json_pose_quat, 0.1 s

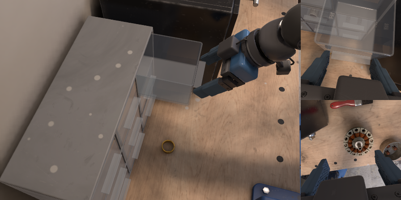R 646 -422 264, 0 0 -100, 0 -100 0, 94. L 739 250 251, 60 0 -80, 0 -100 0, 83. Camera 755 611 737, 15 -48 -87, -97 -26 -3
{"right": {"position": [0.646, -0.422, 0.264], "rotation": [0.000, 1.000, 0.000, 0.000], "gripper": 0.094}, "left": {"position": [0.739, 0.250, 0.251], "rotation": [0.001, -0.948, 0.000, -0.317], "gripper": 0.083}}

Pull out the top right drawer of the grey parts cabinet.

{"left": {"rotation": [-0.001, -0.948, -0.001, -0.318], "gripper": 0.090}}
